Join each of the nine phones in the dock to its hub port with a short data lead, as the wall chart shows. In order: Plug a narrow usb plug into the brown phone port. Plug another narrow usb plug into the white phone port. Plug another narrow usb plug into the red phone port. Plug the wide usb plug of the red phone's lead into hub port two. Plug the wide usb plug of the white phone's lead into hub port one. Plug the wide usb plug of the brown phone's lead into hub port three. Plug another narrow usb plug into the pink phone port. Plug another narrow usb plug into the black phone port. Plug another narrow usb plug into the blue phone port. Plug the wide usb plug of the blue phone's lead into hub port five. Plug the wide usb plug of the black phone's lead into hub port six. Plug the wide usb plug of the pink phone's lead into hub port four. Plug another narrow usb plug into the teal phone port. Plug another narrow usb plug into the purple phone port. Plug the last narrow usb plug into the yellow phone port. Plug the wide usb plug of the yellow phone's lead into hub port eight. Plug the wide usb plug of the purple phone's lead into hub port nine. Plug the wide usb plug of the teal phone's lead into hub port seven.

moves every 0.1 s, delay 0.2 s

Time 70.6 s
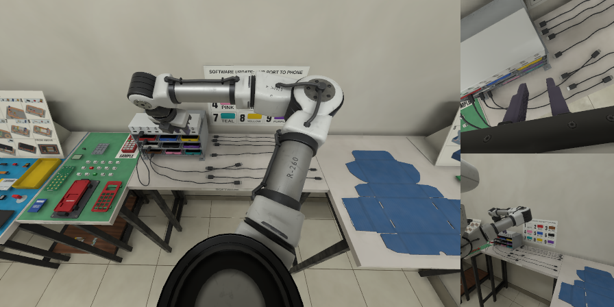C549 R459603365512589543596501473030e541548321 E500549

R551526502497528501500e520510488
R538531503497532502500e508513498
R529532503496532502500e502515504
R523532503496531503500e500517506
R521533503497530503500e501518505
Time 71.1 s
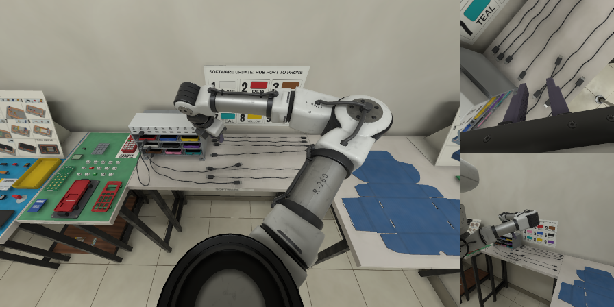C549 R487613366526591533577501437030e556552312 E500549

R521534502498526503500
R522534502499521502500
R522533502500514502500
R520531501500508501500
R516525500500504500500e506511496
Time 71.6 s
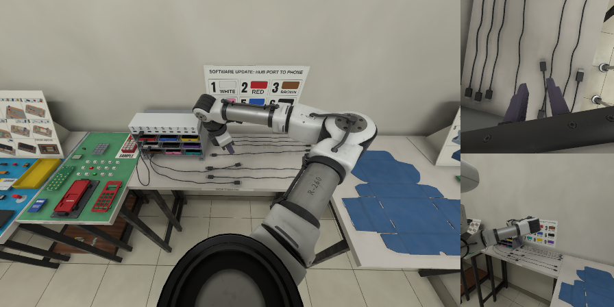C549 R499631367533594513538500407030e558563313 E500549

R511519500e504506497
R506510500
hold
hold
hold
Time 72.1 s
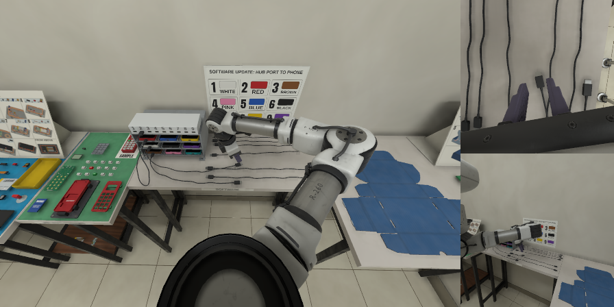C549 R507643367533594511530500405030e561569311 E500549

R500509500500500500495
R500518500
R500521500
R500518500
R500515500
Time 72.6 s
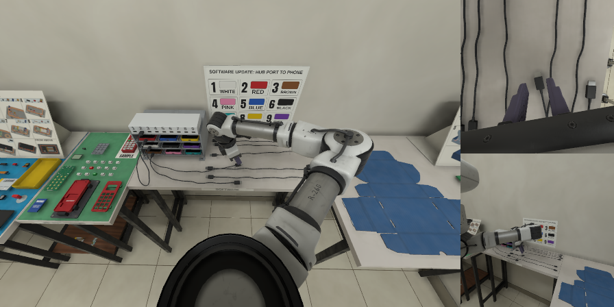C549 R507647367533594511530500405025e561571311 E500549

R500512500e498504502
R499508502
R499503503
R499501502499500501500
R499501501
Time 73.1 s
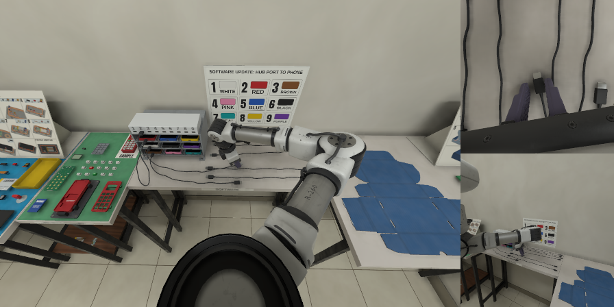C549 R506654368533594511530500405025e560574312 E500549

R500503500500500500500
R500505500
hold
R500501500500500500475
hold
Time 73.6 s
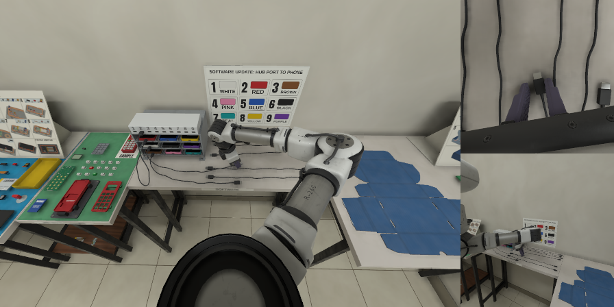C549 R506655368533594510530500405025e560575313 E500549

hold
hold
hold
hold
hold
hold
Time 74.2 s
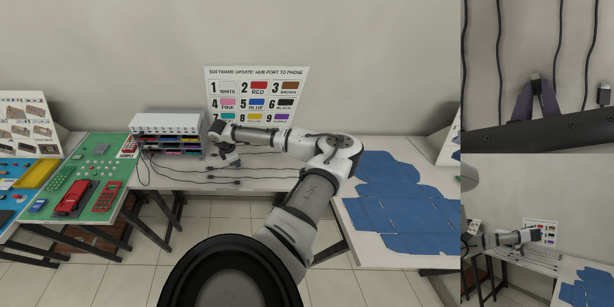C549 R506655368532594510530500405015e560575313 E500549

R497487501
R494470500e499484500
R486454499500497500500e494475503
R477448499500494500500e491473505
R465449498500490500500e482474511
R455455497500486500500e478478514
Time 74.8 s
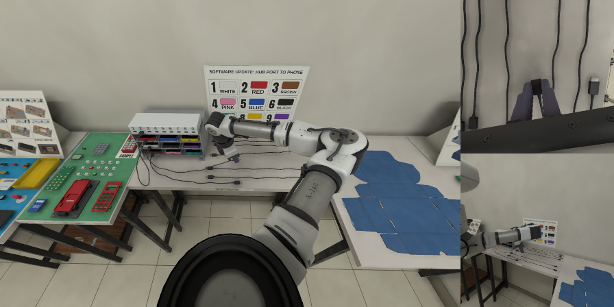C549 R503644368532594511532500405015e559570313 E500549

R447462496500482500500e471481518
R443468496500480500500e468484519
R440472496500479500500e464487520
R440473496500479500500e461488519
R440473496500479500500e460488517
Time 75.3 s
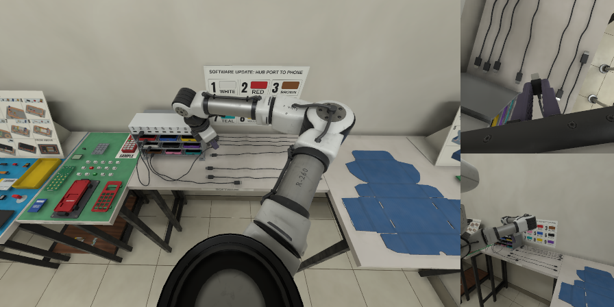C549 R480622366528594519556500417015e547558321 E500549

R439473496500479501500e459489515
R438476496500478501500e457492514
R436480498500478500500e454494513
R435486500500477500500e452496511
R434491502501477500500e452499509
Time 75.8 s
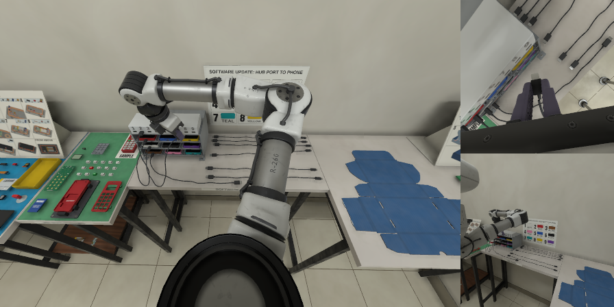C549 R448608364519594528583500444015e526553330 E500549

R436498504501477500500e453504507
R439504505501478500500e454509506
R448509507501481501500e462510504
R459512507501484501500e470509502
R472516510501489501500
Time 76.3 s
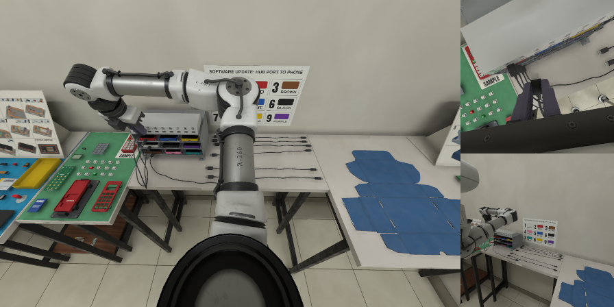C549 R414604365508594534598499482015e500553334 E500549

R484520511501494500500
R493520511500497500500
R498517509
R500510505
hold
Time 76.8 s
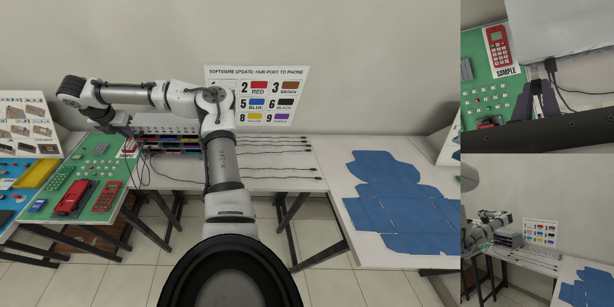C549 R400612370501594535600499499015e490559335 E500549

R500500500
hold
hold
hold
hold
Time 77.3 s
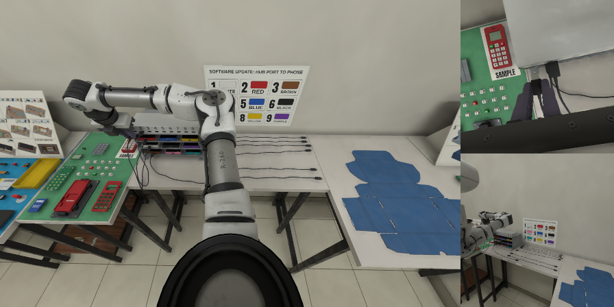C549 R400615371501594535600499500015e490560336 E500549

R500500501
R500501503
R500501504
R500501504
R500501504
R500501504
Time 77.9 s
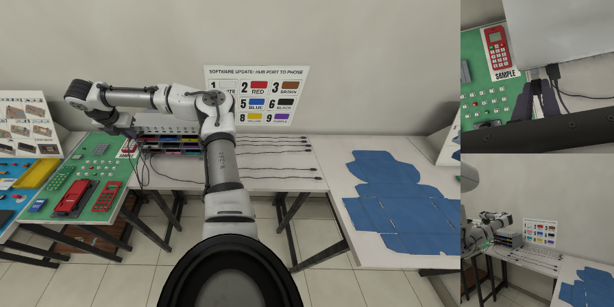C549 R400615372501594535600499500015e490561336 E500549

R500500504
R500500504
R500500504
R500501505
R500501506
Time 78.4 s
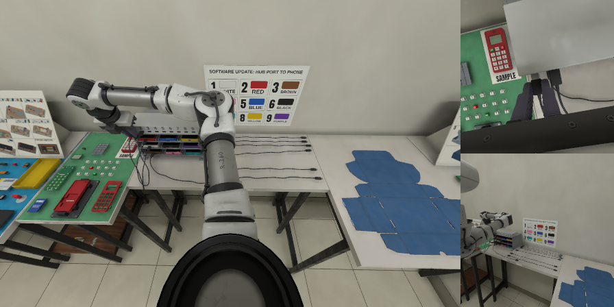C549 R400615374501594535600499500015e489561336 E500549

R501501507
R501501508e499498500
R500501509e500496499
R500501509e499499500
R500501511e500501500
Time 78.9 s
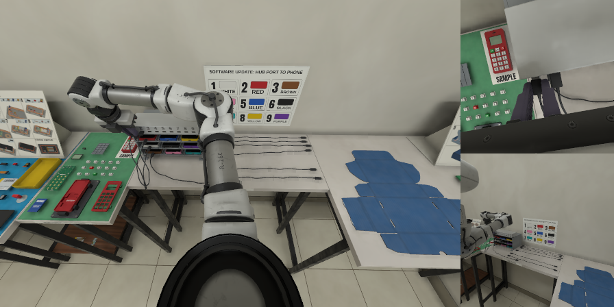C548 R400615376501594534600499500015e488561336 E500549

R500501512
R501501510
R501501512
R500501513
R500501501502500500500
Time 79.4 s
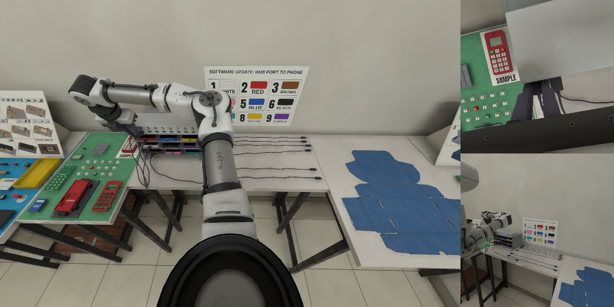C548 R400615377502594533600498500015e488561336 E500549

hold
hold
hold
hold
hold
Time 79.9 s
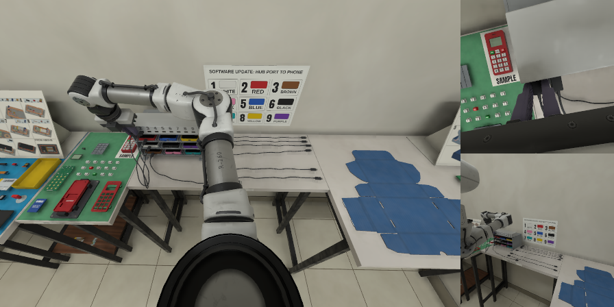C549 R400615376502594534600498500015e488561336 E500549

R500500500
hold
hold
hold
R500501500500500500510
R500501501501500501506
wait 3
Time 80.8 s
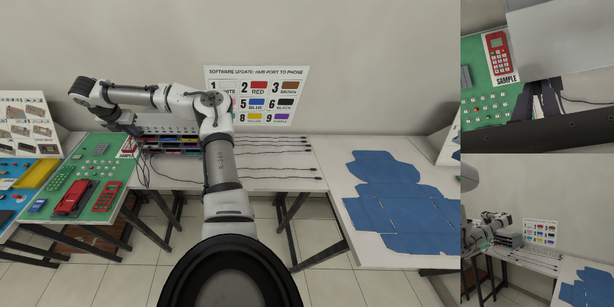C549 R400615377501594535600499500015e488561336 E500549

hold
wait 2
R500496498
R500485493
R500475486502501500500
R501469478505501501500
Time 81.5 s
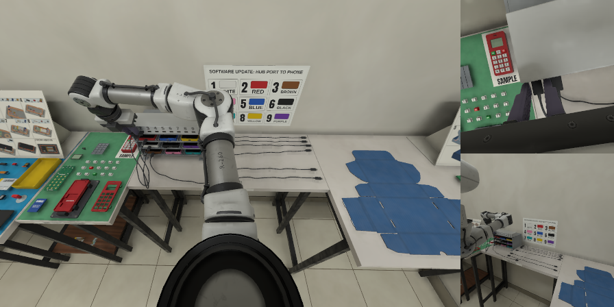C549 R400614376501594535600499500021e489561336 E500549

R510474474506505501509e513479496
R532489475504515501500e525482497
R552504478502524500500e535490498
R562515482500528500500e540499499
R564520485498529500500e542504498
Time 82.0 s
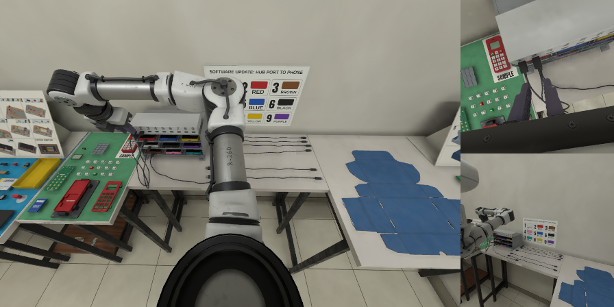C549 R409604365505591542599501486021e495553334 E500549

R565521486497529500500e544505496
R565521486497529501500e544507494
R565521485497529501500e545509492
R565521485498530501500e546509489
R564521485498530501500e548508485
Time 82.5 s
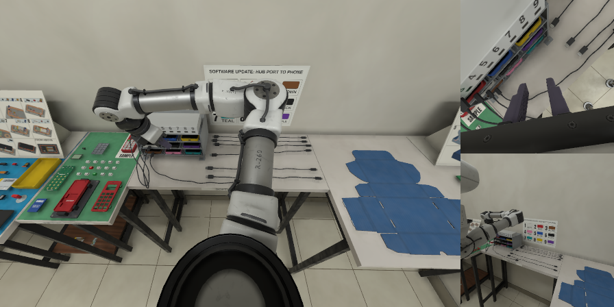C549 R442613357522592533579502439030e517554332 E500549

R563521485498529501500e548506481
R563521485498529501500e545493475
R562521485498528501500e544492472
R559520486499527501500e543500471
R553521487499523502500e539508472
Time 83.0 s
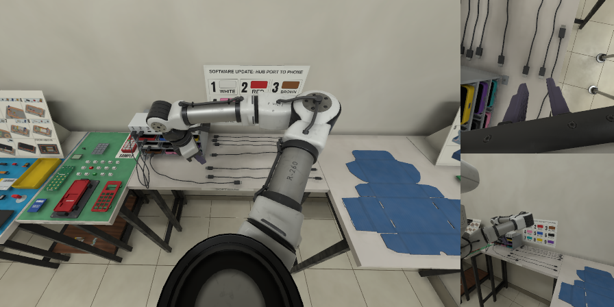C549 R475624349532593516538502408030e542556323 E500549

R544523491499517501500
R535524494499512501500
R528526496500507500500
R523525498500504500500
R516521499
